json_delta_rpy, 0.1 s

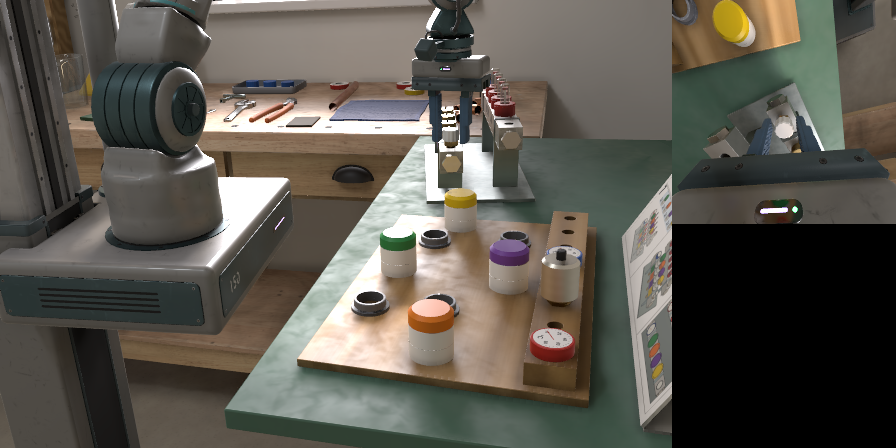R 415 295 107, 0 0 -100, -97 26 0, 34. Base. Camera 483 -825 397, -21 91 -36, 98 21 -6

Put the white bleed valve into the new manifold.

{"arm": {"position": {"x": 0.1, "y": 0.1, "z": -0.5}, "rotation": {"roll": 0.0, "pitch": 0.0, "yaw": 3.3}, "grip": 0.34}}
